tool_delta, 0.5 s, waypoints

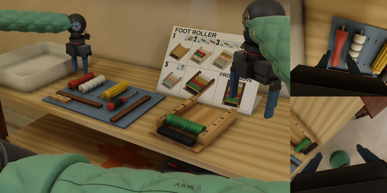R 258 362 703, 0 100 1, 47 1 -88, 110. L -293 528 1351, 1 100 0, 84 0 -54, 49. Base. Camera 611, 0 44 90, 100 0 0

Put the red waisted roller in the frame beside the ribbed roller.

R500500500 L500499556500500501505 B500500500
